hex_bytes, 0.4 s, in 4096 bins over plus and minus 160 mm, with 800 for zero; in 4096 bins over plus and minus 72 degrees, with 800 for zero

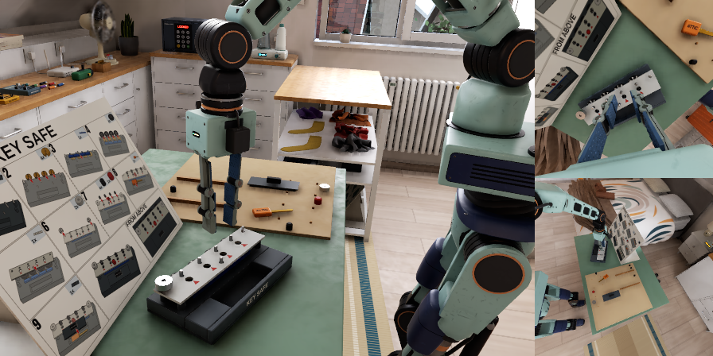R -64 360 664, -1 100 0, 73 1 68, 31. Base. Camera 476, 2 40 92, 100 -5 0

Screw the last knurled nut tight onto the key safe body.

93BD5A8027FC806704C04800800800
